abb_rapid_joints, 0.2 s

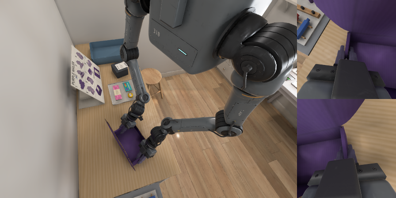R joints 5 17 -84 68 46 -38 52, 308 -81 30, 65 -2 -76, -2 -100 0, 14. L joints -14 15 -51 77 43 -24 18, 317 145 48, 67 10 -73, -3 -99 -16, 16. Torso joints 703. Base. Camera 423 295 930, -38 -44 -81, -80 60 6
T_ROB_R: MoveAbsJ [4.5,16.9,-84.5,68.3,46.0,-38.4,52.4], vmax, fine, tool0;
T_ROB_R: g_MoveTo 13.6;
T_ROB_L: MoveAbsJ [-14.0,14.7,-51.1,76.5,42.6,-24.3,17.7], vmax, fine, tool0;
T_ROB_L: g_MoveTo 16.3;
Set_torso [703.4];
Set_base [0.0,0.0,0.0];

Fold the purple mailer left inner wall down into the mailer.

T_ROB_R: MoveAbsJ [4.3,16.2,-85.2,66.2,47.3,-36.6,52.9], vmax, fine, tool0;
T_ROB_R: g_MoveTo 10.0;
T_ROB_L: MoveAbsJ [-13.5,13.6,-50.3,72.9,40.8,-22.2,20.3], vmax, fine, tool0;
T_ROB_L: g_MoveTo 8.9;
Set_torso [701.7];
Set_base [0.1,0.0,0.0];
